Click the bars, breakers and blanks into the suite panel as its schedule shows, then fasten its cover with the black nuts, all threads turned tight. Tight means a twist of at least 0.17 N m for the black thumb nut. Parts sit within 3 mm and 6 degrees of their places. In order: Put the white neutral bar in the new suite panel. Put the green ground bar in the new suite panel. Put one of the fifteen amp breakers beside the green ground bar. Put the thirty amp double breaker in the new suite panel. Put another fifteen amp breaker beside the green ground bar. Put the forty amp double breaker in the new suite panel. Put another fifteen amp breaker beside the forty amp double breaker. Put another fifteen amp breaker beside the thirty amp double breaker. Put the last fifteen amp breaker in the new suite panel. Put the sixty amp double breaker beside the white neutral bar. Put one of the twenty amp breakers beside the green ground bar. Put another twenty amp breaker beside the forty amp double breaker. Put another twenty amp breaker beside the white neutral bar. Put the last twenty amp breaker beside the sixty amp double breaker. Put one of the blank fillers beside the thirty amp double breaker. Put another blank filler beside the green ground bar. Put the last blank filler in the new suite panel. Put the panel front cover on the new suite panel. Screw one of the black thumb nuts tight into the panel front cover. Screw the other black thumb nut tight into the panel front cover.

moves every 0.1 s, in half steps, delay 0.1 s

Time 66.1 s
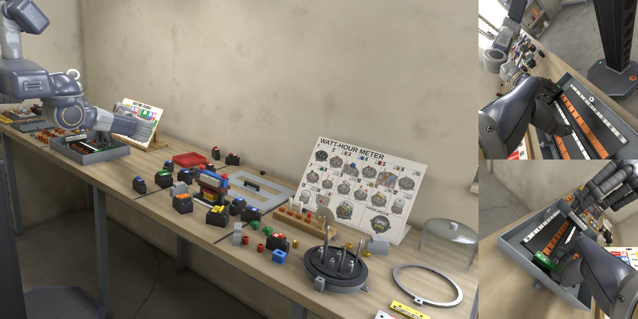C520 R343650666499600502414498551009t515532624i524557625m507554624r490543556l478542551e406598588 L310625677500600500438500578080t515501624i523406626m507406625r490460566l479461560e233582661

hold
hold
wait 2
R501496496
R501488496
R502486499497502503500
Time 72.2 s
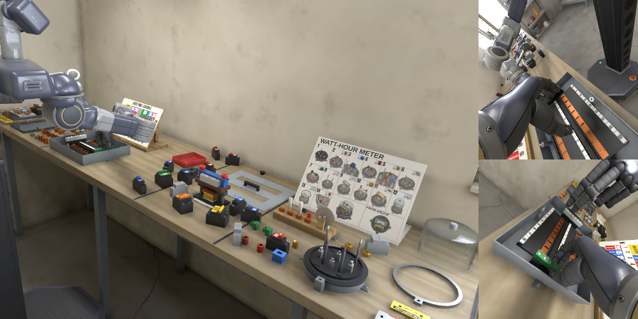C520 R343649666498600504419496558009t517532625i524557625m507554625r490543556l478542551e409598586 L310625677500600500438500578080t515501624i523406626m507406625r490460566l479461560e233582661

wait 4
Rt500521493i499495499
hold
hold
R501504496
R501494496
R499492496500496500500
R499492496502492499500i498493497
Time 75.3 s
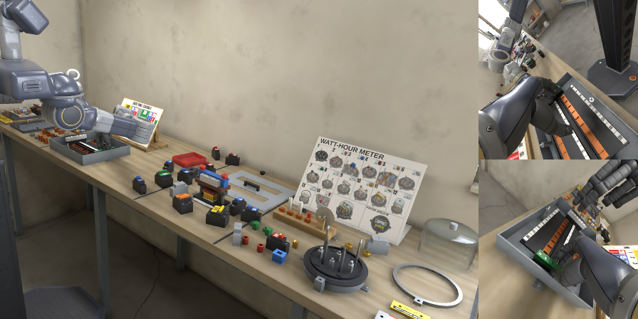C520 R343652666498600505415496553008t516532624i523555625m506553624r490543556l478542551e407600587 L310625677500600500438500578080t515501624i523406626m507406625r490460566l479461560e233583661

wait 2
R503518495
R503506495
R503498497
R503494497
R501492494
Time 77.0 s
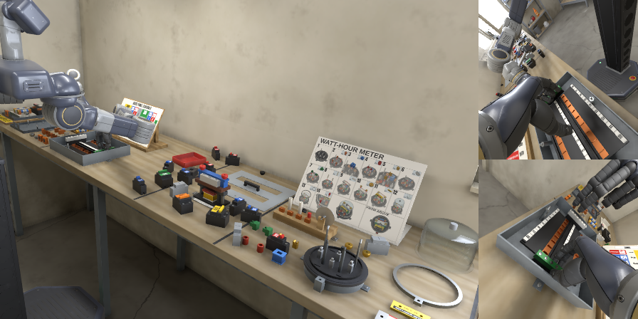C520 R343651666499600504415497553008t516532624i523556625m506554624r490543556l478542551e408599586 L310625677500600500438500578080t515501624i523406626m507406625r490460566l479461560e233582661

R503494497t500499500i500501500m500501500
Rt500498500i500502500m500502500
Rt500496500i500503500m500503500
Rt500494499i500506500m500508500r500499501l500499501
R503496495t499485499i500514500m500516500r500500503l500500503
Rt499474498i500521500m500522500r500499504l500498505
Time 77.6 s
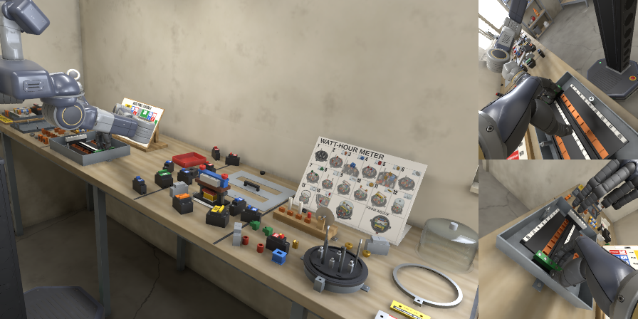C520 R343651666499600504415497553014t516531624i523561625m506559625r490543556l478542551e407599587 L310625677500600500437500578080t515501624i523406626m507406625r490460566l479461560e233582661

Rt500462498i500526500m500526501r500496505l500499503
Rt500455496i501522500m500522500r500498506l501498505
Rt501453495m500514500r500500504l501499503
Rt502452493r500501503l501499503
Rt504454492r500500502
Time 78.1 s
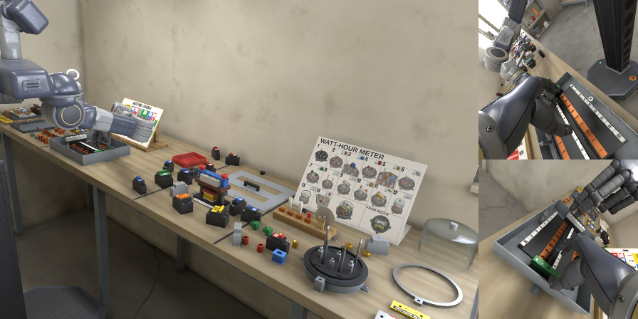C520 R340649667498600505415496552060t513518624i524593625m506592625r490541564l479539558e407598587 L310626677500600500437500578080t515501624i523406626m507406625r490460566l479461560e233582661

Rt505456491l500500501
Rt507458490
Rt507459490
R524506486t508460490
R524484486t509460490
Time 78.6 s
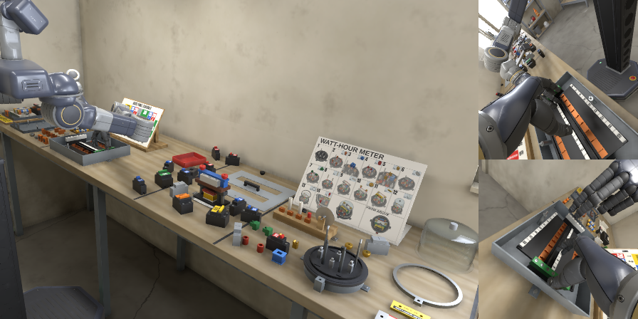C520 R340649667498600505415495552064t513515627i524594625m506594625r490541566l479539559e407599587 L310626677500600500437500578080t515501624i523406626m507406625r490460566l479461560e233582661

R530452481497504497500t509460491
R543414470499510498500t508460492e535454484 L504496491
R556394459500516500500t499495498e550446467 L515496483
R581392440498524500500t494515504e566448436 L536500474
R604406425498532500500t493517505e576456404 L564502459
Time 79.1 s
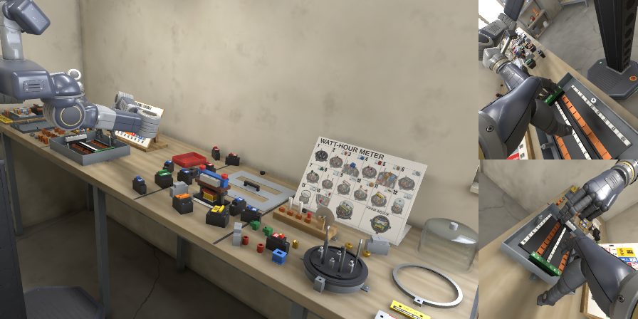C520 R350633661499600504419497558096t522481620i524594625m506594625r490541566l479539559e415590582 L313625676500600500438500578080t515501624i523406626m507406625r490460566l479461560e234582661

R619434415498538500500t496511502e571470384 L596500438
R626460410498538501500t498505501e557486372 L621498421
R631480407498538501500e543498362 L631498414
R630494409498540500500e527508362 L632500412
R626500410498540500500e511512367 L629506413500500498500
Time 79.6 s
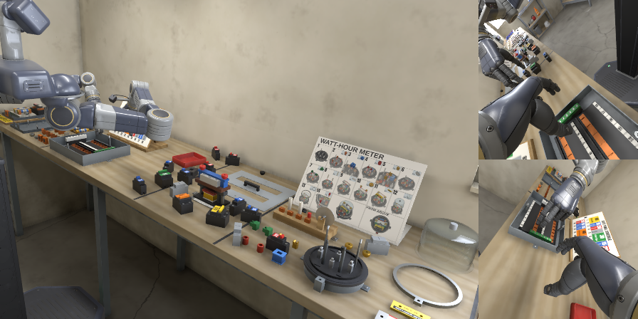C520 R381617640500600503442497582080t515499624i524594625m506594625r490541566l479539559e432584550 L339626659499600500438500578080t515501624i523406626m507406625r490460566l479461560e251582671

R626500410498538500500e498512371 L629510415
R626498410498538500500e486514377 L629514415
R626498412498538500500e478510393 L631516416
R626500412498538500500e473504404 L631518416500500498500
R626500412498538500500e468508414 L630518418
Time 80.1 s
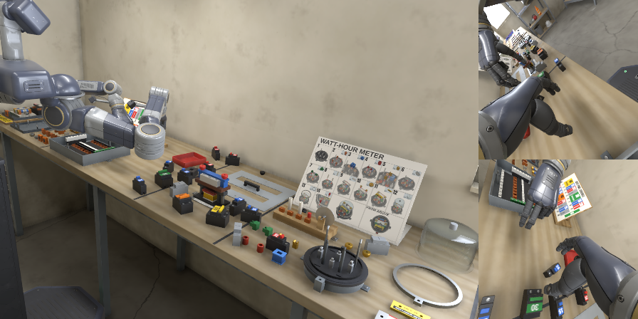C520 R417617615501600502476498597080t515499624i524594625m506594625r490541566l479539559e430587515 L375629636499600500438500578080t515501624i523406626m507406625r490460566l479461560e287580675

R624498412500538500500e468504430 L628516417
R624498412500538500500e471500443 L626518419
R624498412498538500500e476498457 L624518420
R623498414498538500500e483494471 L613516428
R623498414498538500500e488494481 L593516443
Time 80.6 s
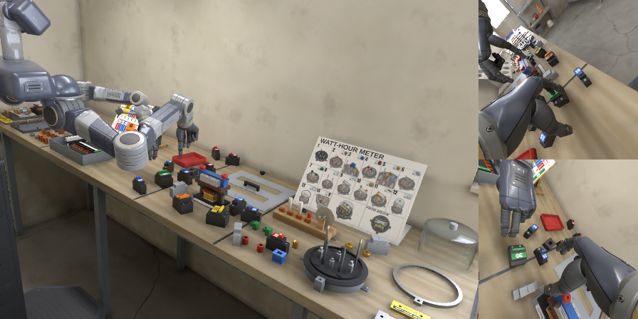C520 R452617591501600502512498599080t515499624i524594625m506594625r490541566l479539559e422589496 L410634613499600500438499579080t515501624i523406626m507406625r490460566l479461560e324581659

R623498414498540500500e495490488 L566514459
R623498416498540500500e502484499 L537510476
R620496417498538500500e508484508 L515504491
R613498419500534498500e513488516 L504500501
R598508430500530498500e515490520 L500500502
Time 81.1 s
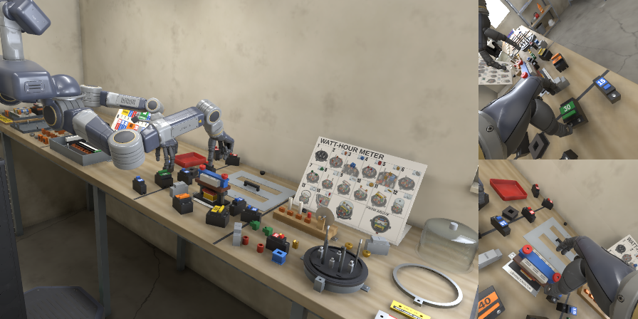C520 R487617567500600500547500588080t515499624i524594625m506594625r490541566l479539559e421585493 L427637603499600500438500578080t515501624i523406626m507406625r490460566l479461560e338582644

R575532447498524500500
R550556465498518500500
R525572484 L496498501
R508570494
R500554500
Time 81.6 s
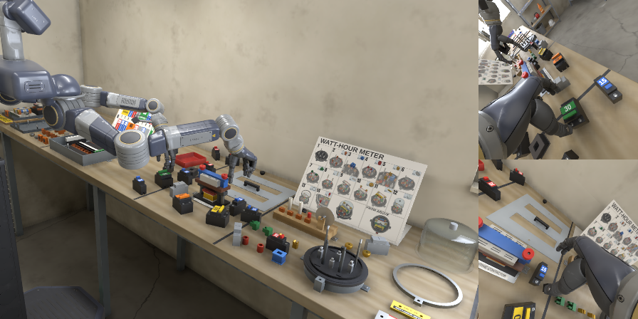C520 R506628554499600500564500577080t515499624i524594625m506594625r490541566l479539559e423588498 L427637603500600500438500578080t515501624i523406626m507406625r490460566l479461560e338582643

R495534503500502498500e498514501
R496514501
R496502499
hold
hold
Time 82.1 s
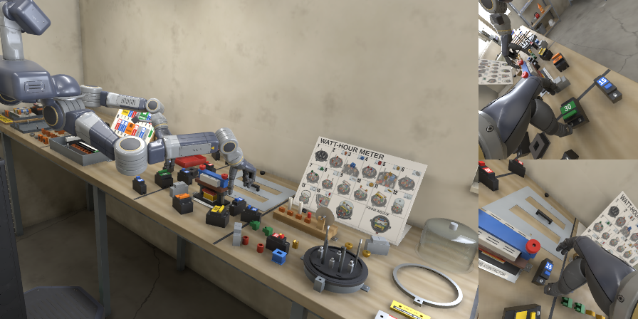C520 R506637554500600500564500576080t515499624i524594625m506594625r490541566l479539559e422592498 L427637603500600500438500578080t515501624i523406626m507406625r490460566l479461560e338582643

hold
hold
R496496501
R493496504 L493500502
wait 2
L496498499
hold
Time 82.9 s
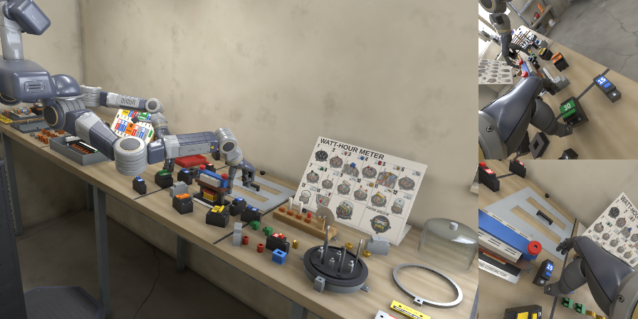C520 R505637555500600500564500576080t515499624i524594625m506594625r490541566l479539559e422592498 L427637604500600500438500578080t515501624i523406626m507406625r490460566l479461560e338582644

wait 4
R500504498t500505500i500495500m500495500 L498504500t500495500i500504500m500505500
R503514497498498500500 L500514500500500498500
R503528497i500495500m500495500 L500528500t500495500i500504500m500505500
R500538498t500504500i500495500m500495500 L498540501t500495500i500504500m500505500
R499542498t500504500i500495500m500495500 L498544501t500495500i500504500m500505500
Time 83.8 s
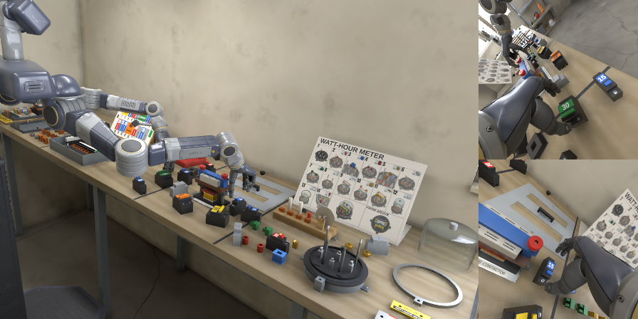C520 R506642554500600500564501577070t515504624i524589625m506589625r490541566l479539559e422594499 L427642604500600500438500578070t515496624i523410626m506411625r490460566l479461560e338584643

R496536499t500504500i500495500m500495500 L498536500t500495500i500504500m500505500
R498524500t500504500i500495500m500495500 L496524499t500495500i500504500m500505500
R498512500t500504500i500495500m500495500 L496512499t500496500i500504500m500505500
R496504499t500504500i500495500m500495500 L496504499t500496500i500504500m500505500
Rt500504500i500495500m500495500 Lt500496500i500504500m500505500
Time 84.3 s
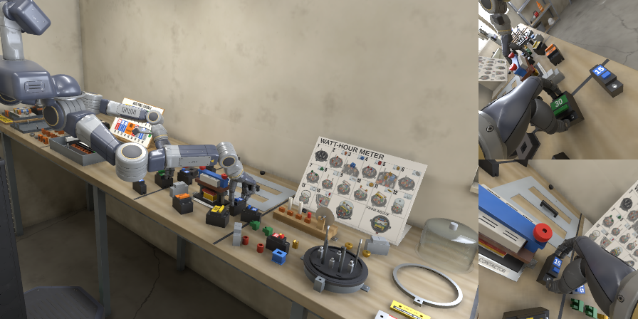C520 R507650554500600500564500577056t515510624i524580625m506581625r490541566l479539559e421598501 L427650604500600500438500578056t515489624i523416626m506419625r490460566l479461560e338589642

Rt500504500i500495500m500495500 Lt500496500i500505500m500505500
Rt500504500i500495500m500495500 Lt500496500i500505500m500505500
Rt500504500i500495500m500495500 Lt500496500i500505500m500505500
Rt500504500i500495500m500495500 Lt499496500i500505500m499500500
Rt500505500i500495500m500495500 Lt499496500i500505500m500499500
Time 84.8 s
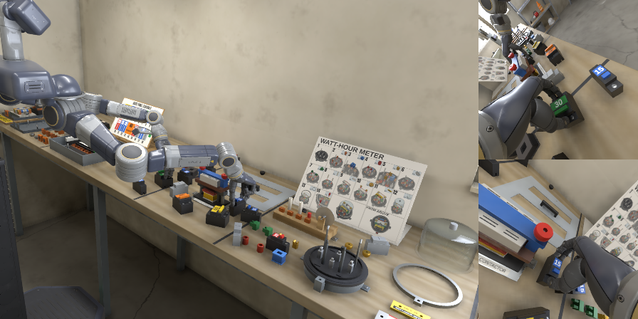C520 R507650554500600500564500577043t515515624i524573625m506573625r490541566l479539559e421599500 L427650604500600500438500578043t515483624i523424626m506426625r490460566l479461560e338590642

Rt500500499i500494500m500499500 Lt500501500i500506500
Rt500506499i499498499m500498499 Lt500497500i500502500m500502500
Rt501514498i499495499m500495498r500500498l500500498 Lt501489498i500505498m500506498r500500498l500500498
Rt502522496i499493498m500492497r500500497l501500497 Lt502480496i499508498m500509497r500500497
Rt502522496i499491498m500491497 Lt502479495i499509498m500509497l501500497
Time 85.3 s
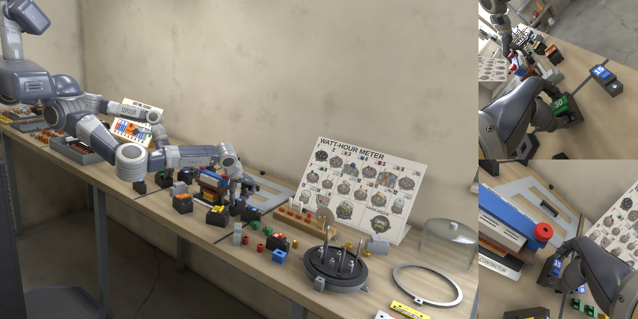C520 R507650554500600500564500577040t515516624i524571625m506571625r490541565l479539558e421599500 L427650604500600500438500578040t515481624i524427625m506426625r490460565l479461559e338590642

R498494501i499489498m500490497r500500497l501501497 Li499511498m500510497r500500497
R498474501r500500497 L496488499r500500497l501500497
R496448501l500500498e506472493 L493478502r500500497
R496416499t502521496m499490497r500500497l500500498e509456490 L480466513500496500500m499510498r500500497l500500498e488476524
R494394499e510452494 L460458529500490500500r500500497l500500498
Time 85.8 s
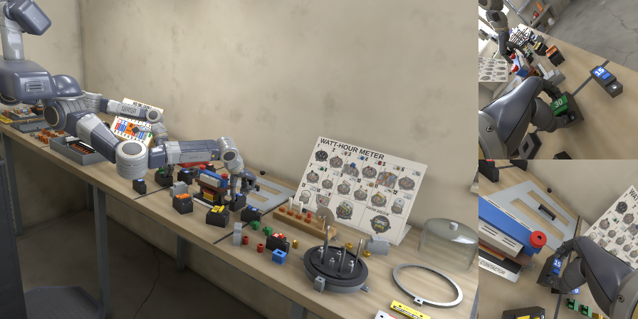C520 R507643554500600499564501577039t515517624i524571626m507571625r490540560l479540555e422596499 L427647604500600500438500578039t515480624i524427625m507426625r491460560l479461555e338589642

R491386504r500501497l500501498e509446496 L430452556500484500500
R482388512e509446498 L401454580500476500500r499499498l500499498
R454396534e501456490 L387456595500472500500
R424408557r499501499l500501499e492464482 L383456596498472500500
R400438576e490472481 L381456596498472500500r500499499l500499499
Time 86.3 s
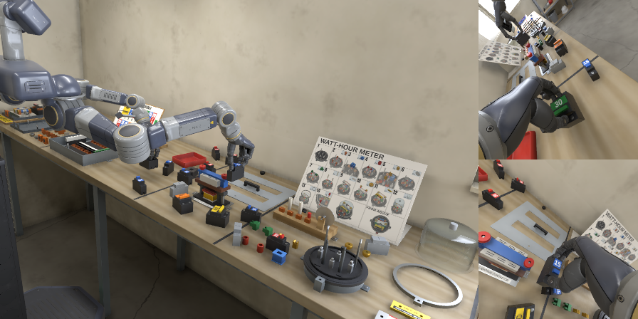C520 R500614559500600499564500577039t515517624i524571626m506571625r491541557l479541552e423582496 L404636624501600500423500564039t515480624i524427625m506427625r490459557l479460552e316580665

R385468588e491484485 L381456594500472502500
R377488593r500501499e496488493 L383460596500470502500
R374496596e505486505 L385466597500470500500r500498499l500499499
R374498596e516484525 L382478598500472500500
R374498596e525480539 L382490598500472502500
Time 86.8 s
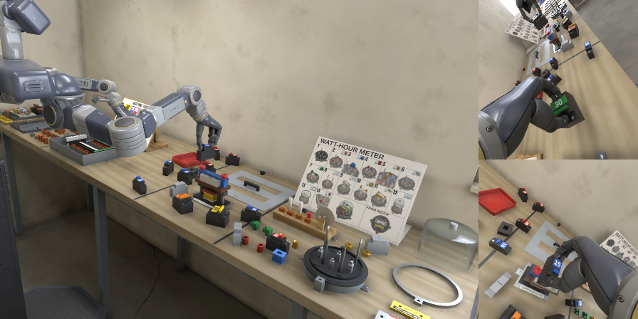C520 R468608584501600499564500577039t515517624i524571626m506571625r490543556l478542551e421576493 L372626650501600500409501541039t515481624i524427625m506427625r490458556l478458551e276572676

R374498596e530476551 L384494598500472502500
R376498597502498500500e535474573 L385496597500470500500
R377498595e536472592 L383498596500470500500
R375498594e534466610 L383500596500472502500
R375498594e528468627 L385498597500472502500
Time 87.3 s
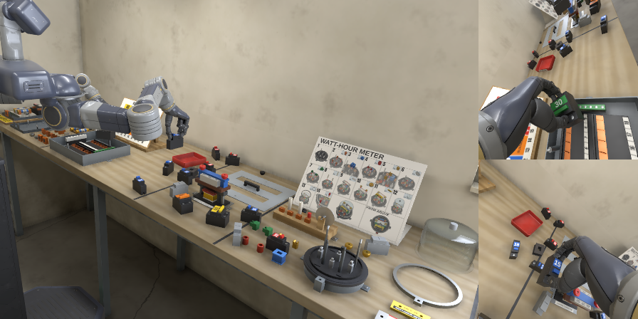C520 R435608610501600500563500578039t515517624i524571626m506571625r490543556l478542551e430570509 L341625676501600500401501514038t515481624i524427625m506427625r490457556l478458551e242573667

R377500595e515470642 L385498597500472502500
R377500595e503476649 L388498593500472500500
R377498595e485478657 L393498588502472500500
R377498595e466480657 L409498572502478500500
R377498593500498500500e449488652 L431498553500484502500
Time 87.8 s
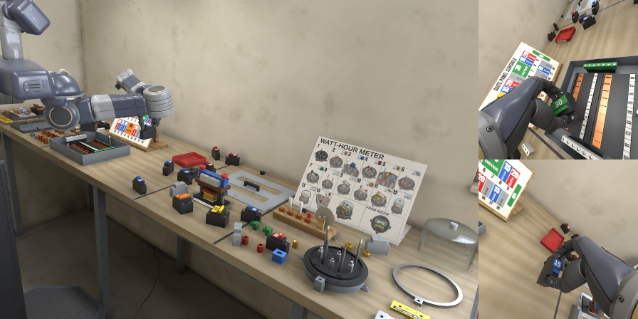C520 R401608637500600500563500578039t515517624i524571626m506571625r490543556l478542551e432562548 L310625702501600500401501487038t515481624i524427625m506427625r490457556l478458551e224576654

R375498592e432494646 L459496533500490502500
R377498593e416494635 L482496516502494500500
R378498591e405498620 L495496503
R376504590e391506611
R378526589e385518597
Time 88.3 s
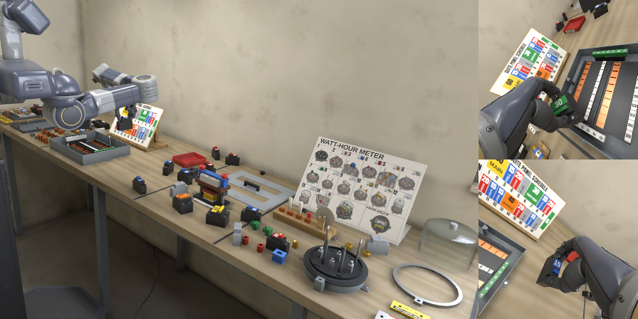C520 R368608663500600499563501578039t515517624i524571626m506571625r490543556l478542551e412559586 L302626709501600500402501481038t515481624i524427625m506427625r490457556l478458551e222577651

R386548584e382534581
R406568569e395546562
R429574552e418546539 L501496496
R457562530e445536523
R480542513
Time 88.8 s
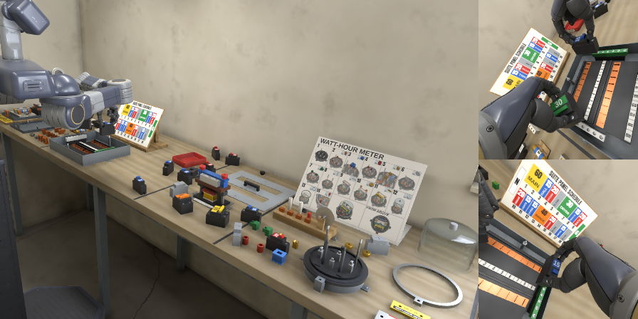C520 R342624683501600499563501578039t515517624i524571626m506571625r490543556l478542551e383568606 L302626709501600500402501481038t515481624i524427625m506427625r490457556l478458551e222577651

R493520504
R498508500
hold
hold
hold
hold
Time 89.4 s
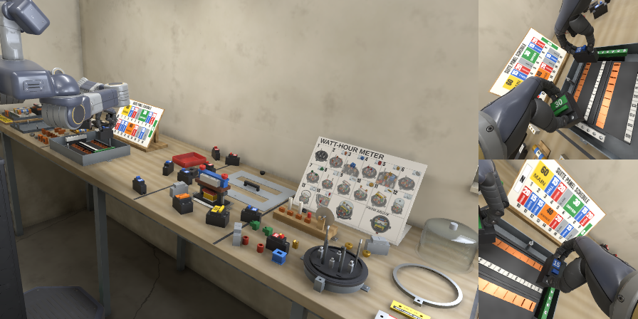C520 R340628684500600499563500578039t515517624i524571626m506571625r490543556l478542551e379571607 L302626709501600500402501481038t515481624i524427625m506427625r490457556l478458551e222577651

hold
R501498494
R504498493 L503496495
R504498493 L504496493
hold
hold
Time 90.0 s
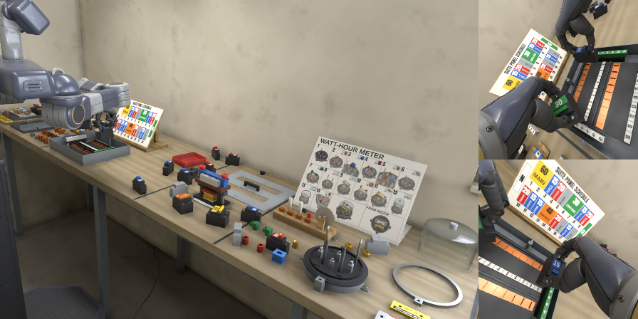C520 R340628684500600499562500578039t515517624i524571626m506571625r490543556l478542551e380571607 L303625708501600500402501481038t515481624i524427625m506427625r490457556l478458551e222576651

R501498496t500521496i499489497
hold
hold
hold
hold
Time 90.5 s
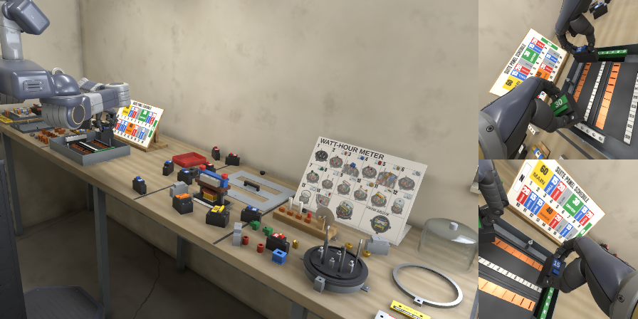C520 R341628684500600499562500578039t514517624i524570625m506571625r490543556l478542551e380571607 L302625709501600500402501481038t515481624i524427625m506427625r490457556l478458551e222576651

hold
R504500501501502502500t503522496
R507502504501504502500
R508508502502506500500
R502514500502504500500
R500522498
R500530498
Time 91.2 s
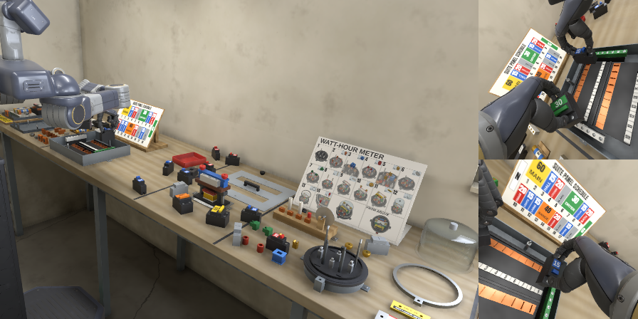C520 R342631685499600500565500576039t515517624i524570625m506571625r490543556l478542551e380573607 L303626709501600500402501481038t515481624i524427625m506427625r490457556l478458551e222576651

R501536496
R501540496
R501538496e491516504
R499534496
R499524498
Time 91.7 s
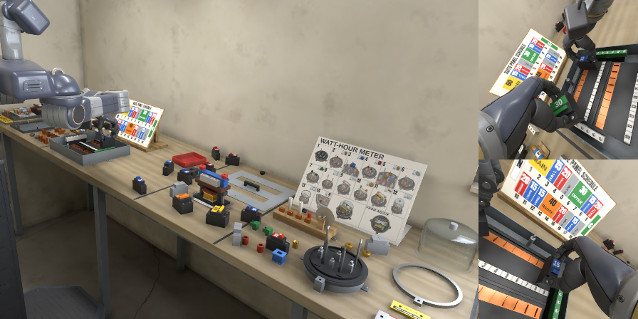C520 R342641685499600500565500576039t515517624i524570625m506571625r490543556l478542551e379578607 L303626709501600500402501481038t515481624i524427625m506427625r490457556l478458551e222577651

R499520498
R501518496
R503522495
R503528495m500492498
R501532496
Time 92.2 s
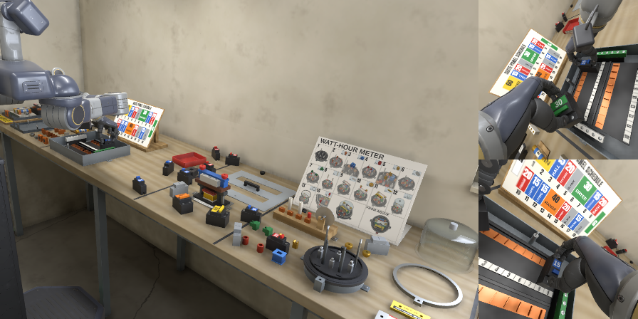C520 R341645685499600501565499576039t515517624i524570625m506570625r490543556l478542551e378580607 L302625708501600501402501481038t515481624i524427625m506427625r490457556l478458551e222577651

R501532496i499491498m500491498
hold
hold
R503512495
R501502494 Lt501480496i498511498m500510497
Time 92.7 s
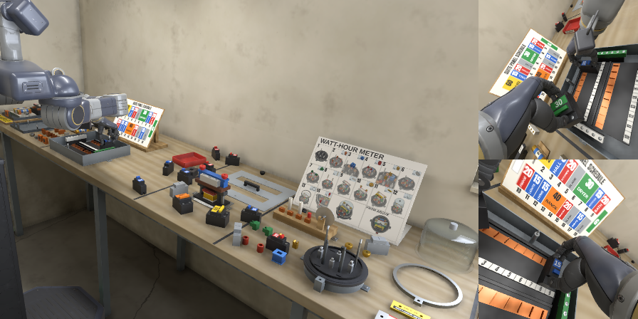C520 R341647685499600501565500576039t514516624i524570625m506570624r490543556l478542551e378582607 L302625708501600500402501481038t515481624i524427625m506427625r490457556l478458551e222577652

R501498494
R501494494
hold
R501494496
hold
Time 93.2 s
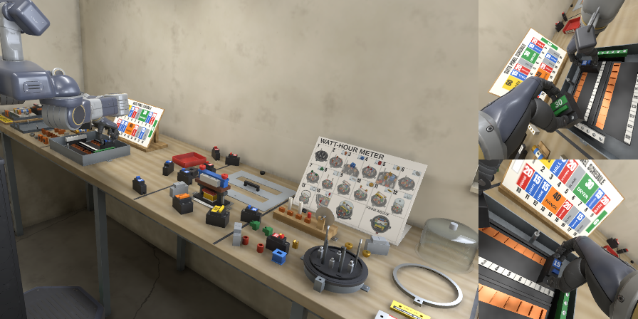C520 R341646685499600501565500576039t515517624i524570625m507571625r490543556l478542551e379581607 L303626709501600500402501481039t515481624i523427625m506427625r490457556l478458551e222577651

hold
R503496497t501516497i499492498m499492497
Rt500505499i500497499m500497499
Rt500499500i500501500m500501500
Rt500498500i500502500m500502500
R501496496t500498500i500504500m500504500
Rt500497500i500505500m500505500
Rt500490500i500513500m500513500r500500503l500499502
Rt500484500i499520500m500520500r500499504l501498506
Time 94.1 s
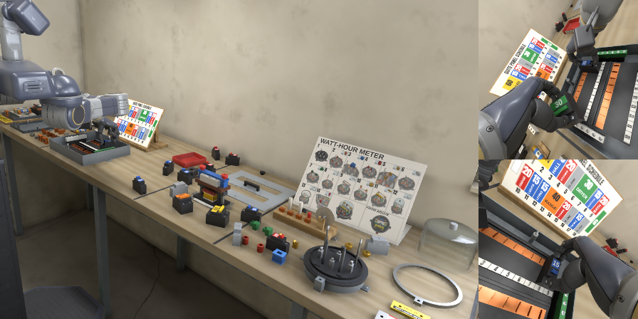C520 R342646685499600501565500576047t515513624i525574625m506575625r490543556l478542551e379581607 L303625708501600500402501481039t515481624i523427625m506427625r490457556l478458551e222577651

Rt500488500m500516500r500498507
Rt500494500l500499502
Rr500501503l500500502
Rt500501500r500500502
Rr500500502
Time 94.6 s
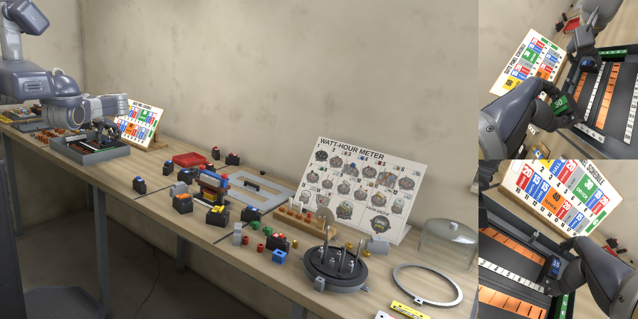C520 R342646685499600501565500576081t515498625i524594625m507594625r490541564l478539557e379581607 L302625709501600500402501481039t515481624i523427625m506427625r490457556l478458551e222577651

Rl500500502
R501494496r500499501
R501476496e500484500
R503454495e504472501
R518440486500498500500e529468491 L503496497500498500500
R540440473500494500500e556470483 L508496492500494500500
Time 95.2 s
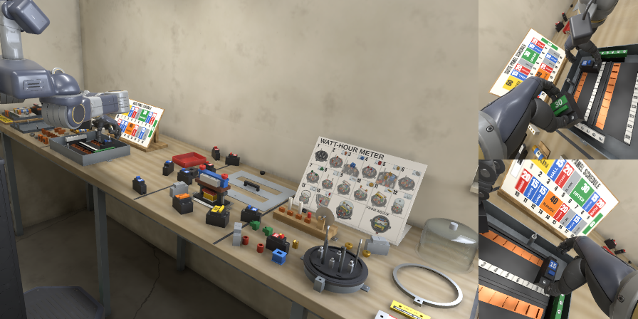C520 R342641685499600501565500576080t515500625i524594625m507594625r490540566l478539559e379578607 L302625709501600500402501481039t515481624i523427625m506427625r490457556l478458551e222576651

R578456454500488500500e595474460 L532496479500480502500
R605482436500484500500e619486439 L556500465501464502500
R603496437500484502500e608492433 L571500456502456500500e517440513
R588498446500486500500e582492436 L573500455500456500500e528424520
R576500451498486500500e569496439 L569502456500456500500e543430527
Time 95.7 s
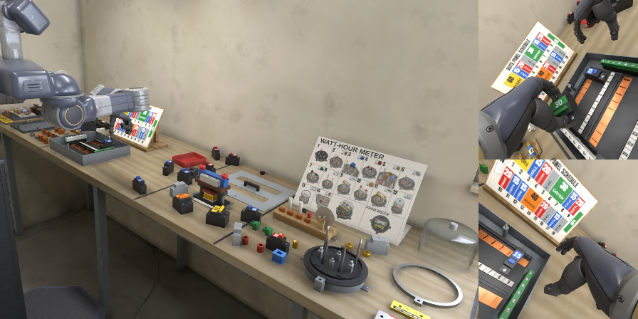C520 R363632673499600501556500583080t515500625i524594625m507594625r490540566l478539560e404572595 L313626703499600500409500458039t515481624i523427625m506427625r490457556l478458551e223568652

R586500447498486500500e573498424 L567504457500454500500e550470538
R607498436500484500500e583498399 L571502456500452498500t500480495i500510498e560498546
R626498427500480500500e579498378 L561500464500460498500
R632500420498480500500e567496366 L539496477500474498500
R630500420500480500500e552502362 L518496488500486498500
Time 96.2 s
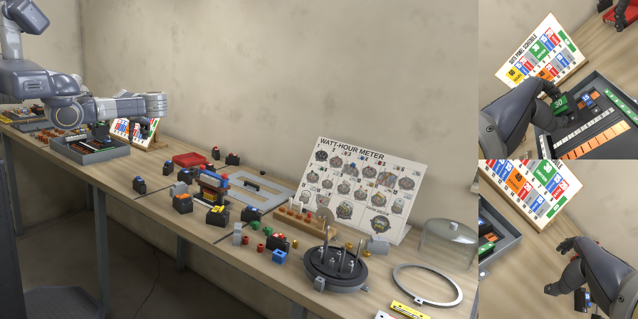C520 R390632658499600500543500590080t515500625i524594625m507594625r490540566l478539560e426571569 L331628692499600500432500426038t515481624i524427625m506427625r490457556l478458551e237559662

R624498424500480500500e533504370 L503498495
R610498433500482500500e519506391 L497500497500500500500
R590500447500486498500e508510420
R563510462500490498500e502510451 L500496500
R535530476
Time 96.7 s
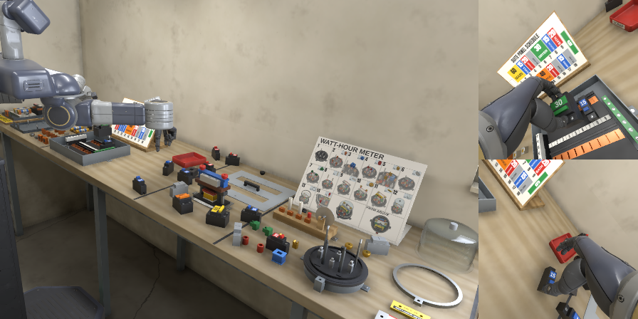C520 R421632639500600501527499596080t515500625i524594625m507594625r490540566l478539560e434571537 L334627691500600501437500422038t514481624i524427625m506427625r490457556l478458551e239558664

R515526489498498500500
R505514495 Lt502480496
R499504498
hold
hold
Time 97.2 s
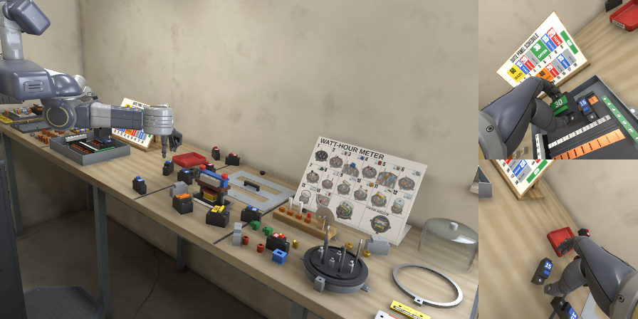C520 R426637636500600500524501597080t515500625i524594625m507594625r490540566l478539560e434574534 L334628691500600500437500423039t514481624i524427625m506427625r490457556l478458551e240559664

hold
hold
hold
R498498501 L498498500
hold
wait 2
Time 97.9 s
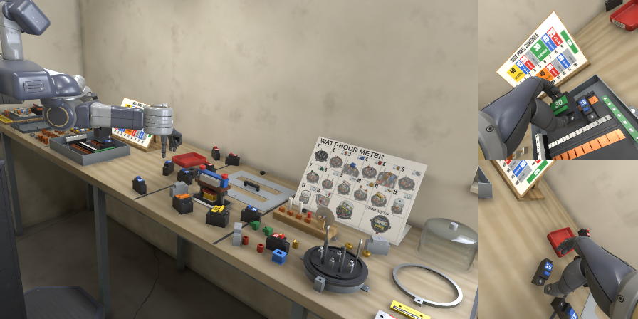C520 R426637637500600500524501597080t515500625i524594625m507594625r490540566l478539560e434574534 L334628691500600500437500423039t515481624i524427625m506427625r490457556l478458551e240559664

Lt503479496i498510498
R499500498
hold
hold
hold
R499504498502498500500t500504500i500494500m500495500 L499500498500498500500
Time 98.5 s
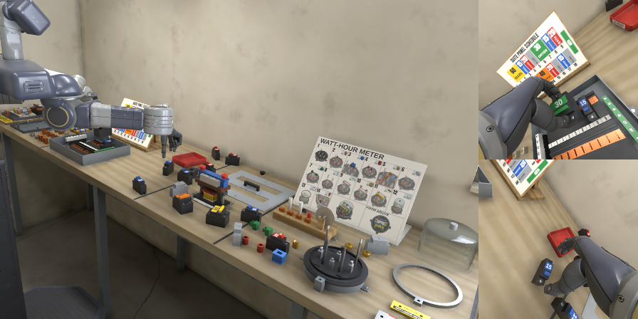C520 R426637637500600500524501597080t515500625i524594625m507594625r490540566l478539560e434574534 L334628691500600500437500423038t516481625i523427625m506427625r490457556l478458551e239559664

R501512496 L497504497502498500500
R501528496500498498500t500504500i500494500m500495500 L499512496502498500500
R499540498500498498500t500504500i500494500m500495500 L499516496
R499544498t500504500i500494500m500495500e499522504 L499522498
R500536498t500504500i500495500m500495500e499518506 L499526498t500480495
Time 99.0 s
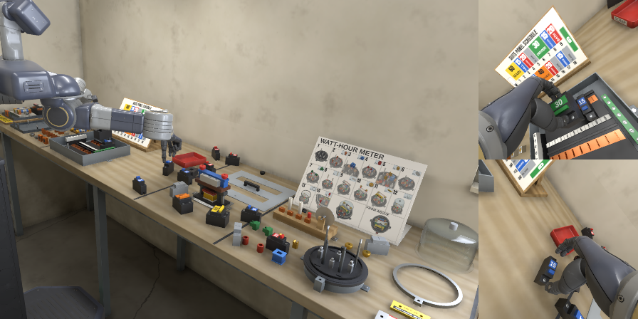C520 R426645636500600500523500597066t515505625i524585625m506587625r490540566l478539560e434578534 L333631691500600501438501422038t516481625i523427625m506427625r490457556l478458551e240561664

R499524498t500504500i500495500m500495500e499514504 L499528498
R499514498t500504500i500495500m500495500e500510502 L499528498
Rt500504500i500495500m500495500 L499526498
Rt500504500i500495500m500495500 L500524498
Rt500504500i500495500m500495500 L500520498
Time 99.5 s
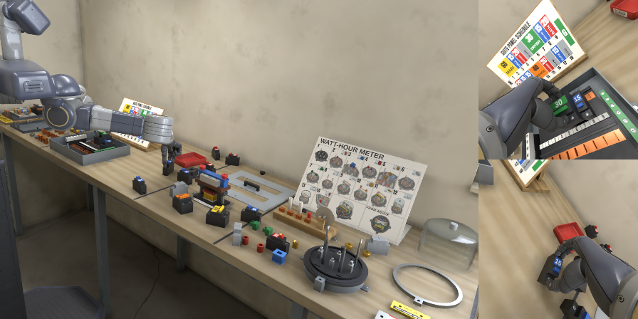C520 R426650636500600500523500597053t515511625i524578625m506579625r490540566l478539560e434581534 L333639691500600501438500422038t515481624i523427625m506427625r490457556l478458551e240566666

Rt500504500i500495500m500495500 L499516498
Rt500504500i500495500m500495500 L499512498
Rt500505500i500495500m500495500 L499508498
Rt500505500i500498500m500495500
Rt500501500m500499500 L499500498
